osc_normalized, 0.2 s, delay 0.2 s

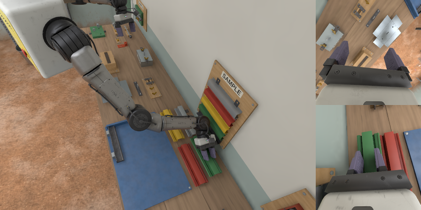R 333 -780 72, -32 -76 -57, -92 39 1, 31. L 455 31 341, -5 -39 -92, -98 -15 11, 94. Base. Camera -141 -842 920, 46 43 -77, 73 -68 5

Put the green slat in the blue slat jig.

[-0.258, 0.109, 0.003, 0.000, 0.000, 0.000, 0.98, 0.000, 0.000, 0.000, 0.000, 0.000, 0.000, -1.00, 0.000, 0.000, 0.000]
